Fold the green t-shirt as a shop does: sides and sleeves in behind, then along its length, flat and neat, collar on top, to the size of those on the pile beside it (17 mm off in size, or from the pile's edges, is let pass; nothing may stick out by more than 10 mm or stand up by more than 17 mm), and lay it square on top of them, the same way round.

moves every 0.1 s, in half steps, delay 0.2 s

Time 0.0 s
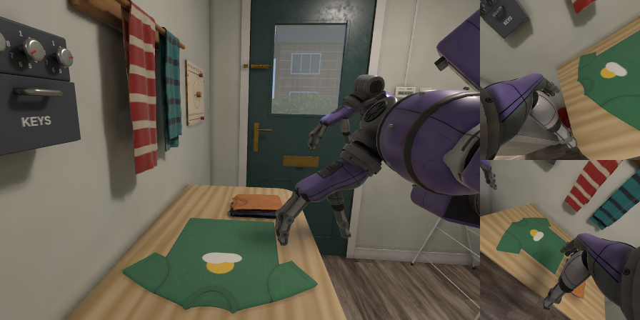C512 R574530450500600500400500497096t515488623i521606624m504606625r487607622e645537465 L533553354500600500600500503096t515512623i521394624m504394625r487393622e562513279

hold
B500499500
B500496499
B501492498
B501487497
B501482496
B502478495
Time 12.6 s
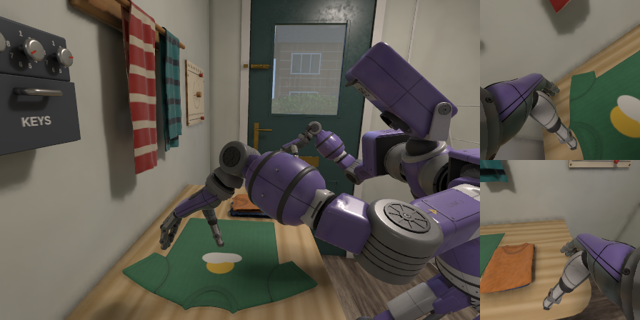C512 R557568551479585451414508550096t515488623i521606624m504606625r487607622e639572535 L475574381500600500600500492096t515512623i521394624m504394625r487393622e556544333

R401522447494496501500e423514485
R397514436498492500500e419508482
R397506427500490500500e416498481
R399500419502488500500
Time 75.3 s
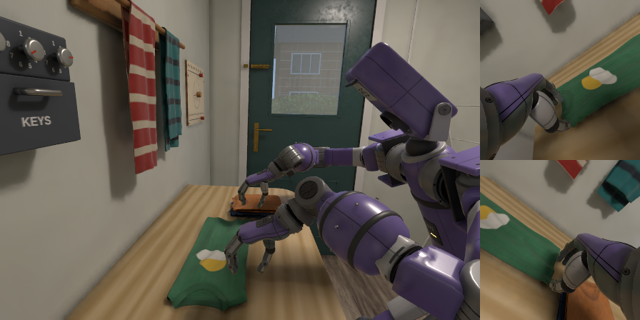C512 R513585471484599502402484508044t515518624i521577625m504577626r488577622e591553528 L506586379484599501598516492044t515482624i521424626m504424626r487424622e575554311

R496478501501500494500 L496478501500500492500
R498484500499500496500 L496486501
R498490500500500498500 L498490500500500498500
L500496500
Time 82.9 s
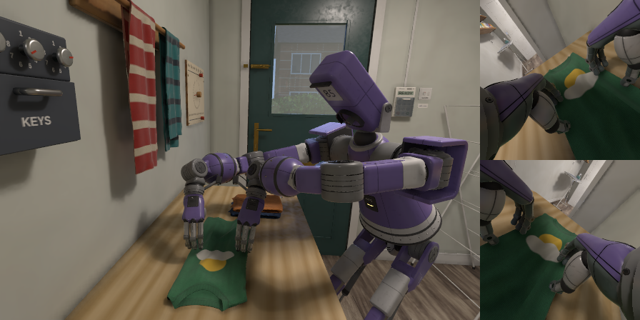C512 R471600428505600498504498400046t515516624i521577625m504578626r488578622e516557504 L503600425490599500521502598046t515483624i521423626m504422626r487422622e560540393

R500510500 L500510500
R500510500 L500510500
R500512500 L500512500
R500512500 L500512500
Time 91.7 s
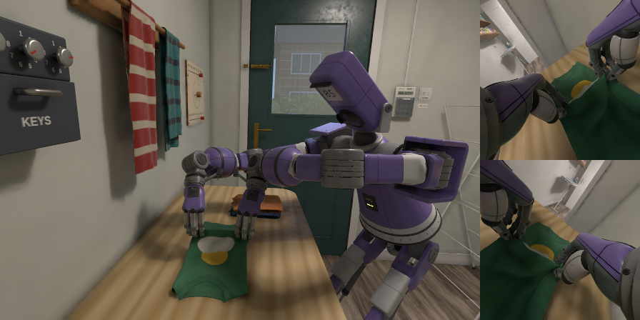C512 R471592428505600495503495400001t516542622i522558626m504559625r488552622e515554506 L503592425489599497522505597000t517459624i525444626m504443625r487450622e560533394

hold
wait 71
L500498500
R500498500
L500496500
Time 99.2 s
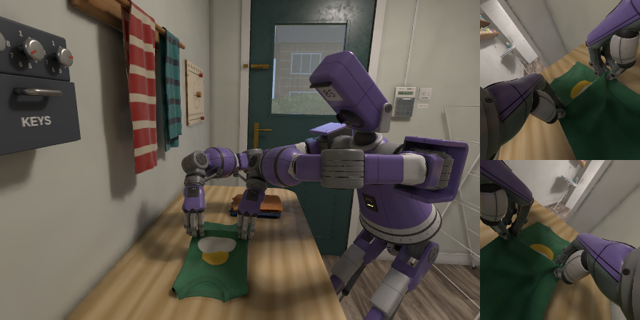C512 R471592428505600495503495400001t516542622i522558626m504559625r488552622e515554506 L503593425489599497522505597000t514458623i516443626m504444625r487450622e560533394

R500496500 L500496500
R500494500 L500494500
R500492500 L500494500
R500490500 L500492500
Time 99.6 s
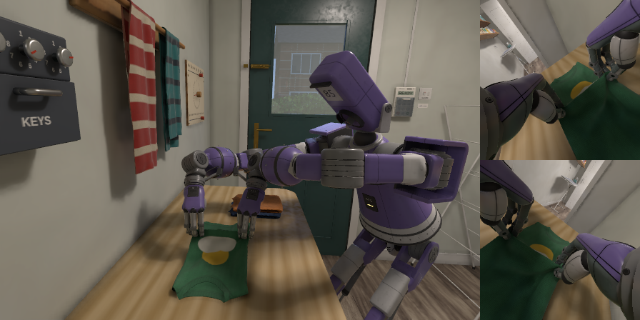C512 R471592428505600495503495400001t516542622i522558626m504559625r488552622e515554506 L503592425489599497522505597000t514458623i516443626m504444625r487450622e560532394

R500490500498500499500 L500490500
R500488500 L501488498
R500488500 L501486498498500499500
R500486500 L500484500
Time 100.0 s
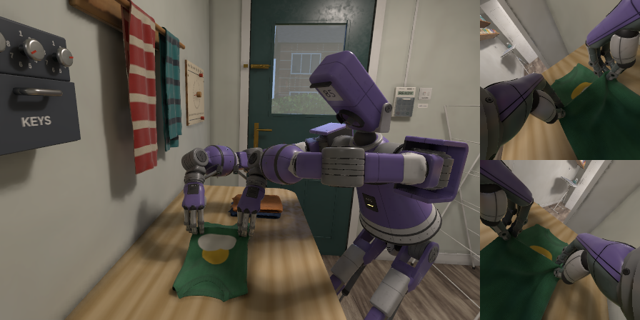C512 R471590428506600494503494400001t516542622i522558626m504559625r488552622e515553506 L503590425489599497522505597000t514458623i516443626m504444625r487450622e560532394

R500484500 L499484502
R500482500498500499500 L500484500499500502500e501480503
R500482500 L500482500e501474503
R500480500e500496500 L500480500498500499500e503474505
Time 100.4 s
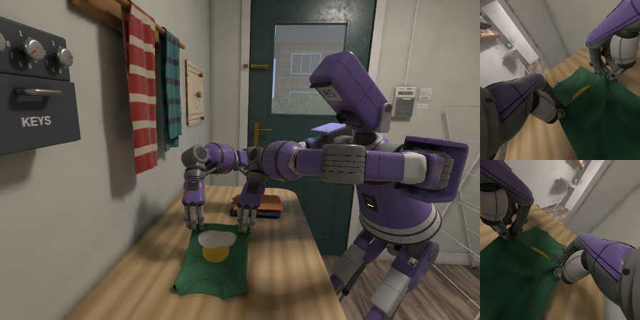C512 R471587428506600494503494400001t516542622i522558626m504559625r488552622e515552506 L503587425489599496522506597000t514458623i516443626m504444625r487450622e560530394

R500480500e497488501 L500480500498500499500e501476504
R500478500498500499500 L498478499e503478505
R500476500 L500476500
R500476500 L500476500498500499500
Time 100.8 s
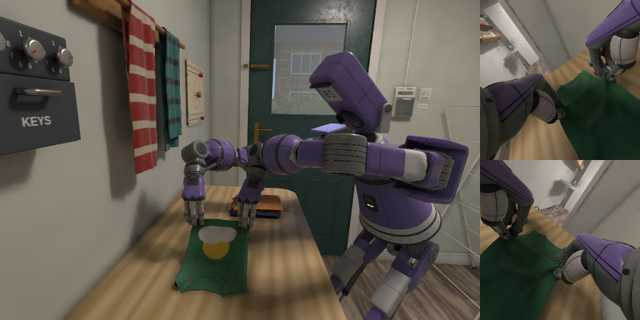C512 R471583428506600493503493400001t516542622i522558626m504559625r488552622e515551506 L503583425488599495522507597000t514458623i516443626m504444625r487450622e561525395

R500476500497500501500 L501476498e504474506
R500474500 L500474500497502501500e506468506
R500474500 L500474500e507470504
R500474500498500499500 L500474500e505478504
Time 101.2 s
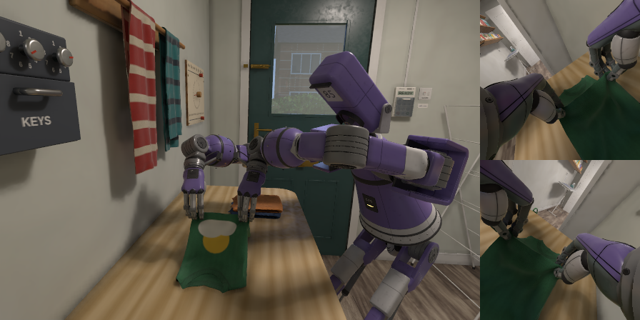C512 R471578428505599491503491400001t516542622i522558626m504559625r488552622e514548506 L503577425488599494522508597000t514458623i516443626m504444625r487450622e562521395

R500472500 L501472498498500499500
R500472500498502499500 L500472500
R500470500 L500470500497500501500
R500472500498502499500 L501470498497502501500
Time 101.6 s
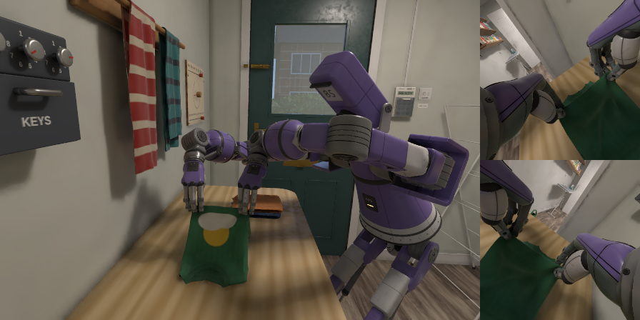C512 R471572428506599490503490401001t516542622i522558626m504559625r488552622e514546506 L503572425488599493523510597000t514458623i516443626m504444625r487450622e563515396

R500470500 L501470498497502501500
R500468500497500501500 L500470500
R499470502497500501500 L500470500498500499500
R499470502498502499500 L498470499496502499500
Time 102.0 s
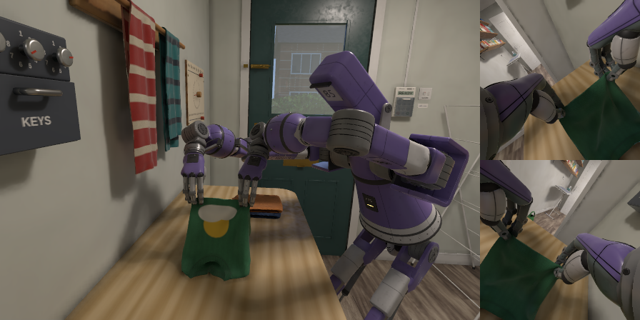C512 R471565428506599489502489401001t516542622i522558626m504559625r488552622e514543506 L503565424487599492524511596000t514458623i516443626m504444625r487450622e564512396

R499470502498502499500 L498470499497502501500
R500468500498502499500 L500468500497502501500
R501468503496502499500 L501468498497502501500e509478503
R501468503496504501500 L501468498497504501500
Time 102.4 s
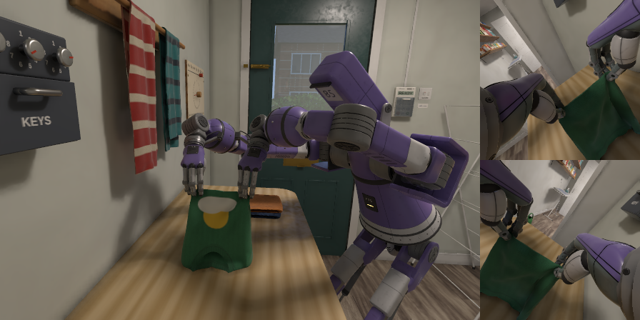C512 R470559428505599487501487401001t516542622i522558626m504559625r488552622e514540506 L503559424487599490525513596000t514458623i516443626m504444625r487450622e565510397

R501466504497506501500 L499466497497506501500
R501464504497510501500 L499464496497508501500
R502466507498512499500 L500466494497512501500
R501468509496514499500 L498468493497514501500
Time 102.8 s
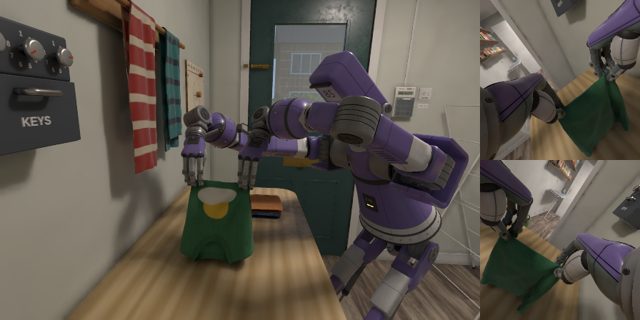C512 R471552428505599485497485401001t516542622i522558626m504559625r488552622e514538507 L503552424486598489528515595000t514458623i516443626m504444625r487450622e567505397

R501470509496514499500 L499470491497514501500
R501474509497516501500e501488523 L497474491497516501500
R501478509499516502500e502484526 L497480491498516499500
R503482511500518500500e502488526 L497482491500518500500
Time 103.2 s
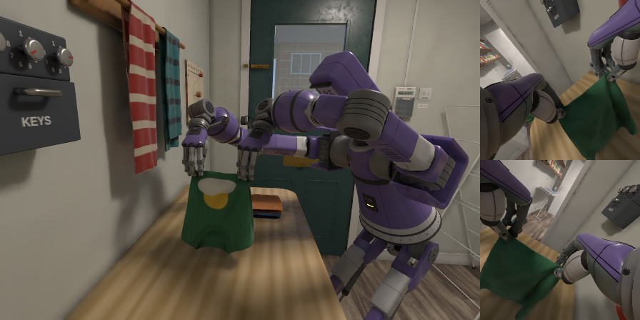C512 R471545430503598482487483402001t516542622i522558626m504559625r488552622e514536510 L502545422484598488537517591000t514458623i516443626m504444625r487450622e569502395

R504486514501520498500e503498524 L495484490500520500500
R504486514500522500500e502496526 L494486487500524500500
R504488514500524500500 L494488487500524500500
R504490514500526500500 L491488489500526500500
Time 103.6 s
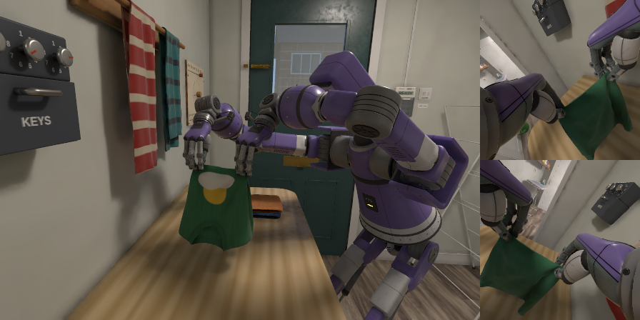C512 R471542432501598482474483405001t516542622i522558626m504559625r488552622e514534515 L501542420482598490550518585000t514458623i516443626m504444625r487450622e572500390

R506488515500526500500 L491488489500526500500
R506492515500526500500 L489494488500526500500
R506494515500524500500 L489494490502524501500
R504494512500522500500 L489496490502522501500
